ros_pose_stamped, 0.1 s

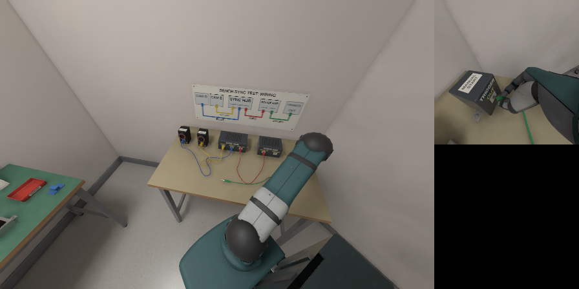R 229 -690 47, 66 -37 -66, -64 -74 -22, 0, tips 16 38 124, 18 59 125, 7 45 62. Base. Head -32 44. Camera 9 129 810, 60 -38 -70, -54 -84 0
pose: {position: {x: 0.2293, y: -0.6897, z: 0.0471}, orientation: {x: 0.837, y: -0.359, z: 0.411, w: 0.043}}
gripper: {position: 0.0000}
thumb: {thumb_x: 0.0160, thumb_y: 0.0378, thumb_z: 0.1239}
index: {index_x: 0.0180, index_y: 0.0591, index_z: 0.1254}
middle: {middle_x: 0.0067, middle_y: 0.0449, middle_z: 0.0623}
base: {forward: 0.0000, left: 0.0000, turn_left: 0.000}
head: {pan: -0.565, tilt: 0.776}

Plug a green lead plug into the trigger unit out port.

pose: {position: {x: 0.2315, y: -0.6900, z: 0.0479}, orientation: {x: 0.837, y: -0.359, z: 0.411, w: 0.044}}
thumb: {thumb_x: 0.0187, thumb_y: 0.0574, thumb_z: 0.1160}
index: {index_x: 0.0197, index_y: 0.0392, index_z: 0.1172}
middle: {middle_x: 0.0067, middle_y: 0.0450, middle_z: 0.0623}
